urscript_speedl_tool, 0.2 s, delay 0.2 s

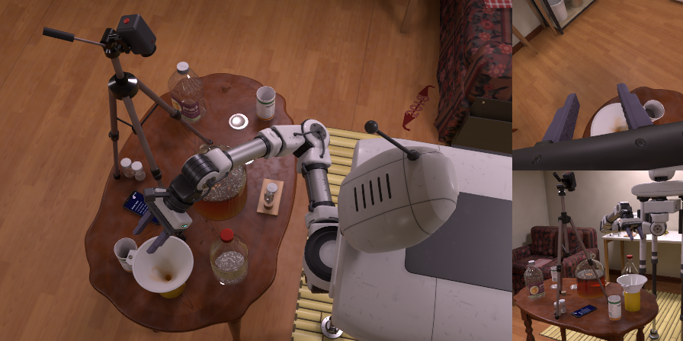R -261 1219 525, -61 65 -46, -61 -2 79, 50. Base. Camera 1639, 0 86 51, 100 0 0

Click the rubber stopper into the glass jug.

speedl(in_tool([0.000, 0.000, 0.000, 0.00, 0.00, 0.00]), a=5)
rq_move(139)
set_base([0.000, 0.000, 0.00])
